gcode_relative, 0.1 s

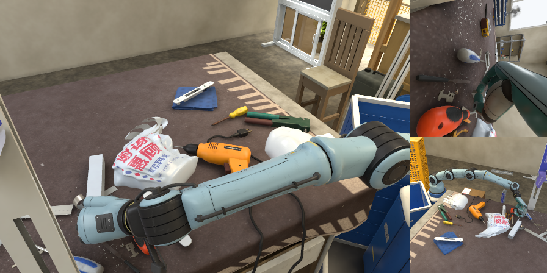R 737 -893 31, -59 -40 -70, 55 -84 2, 0, tips 20 45 128, 22 65 130, 8 53 79, -11 50 70, -25 48 64. Camera 1077 -539 627, -74 -25 -62, -32 95 0

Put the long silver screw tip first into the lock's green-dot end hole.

G91 G1 X-1.4 Y2.7 Z4.9
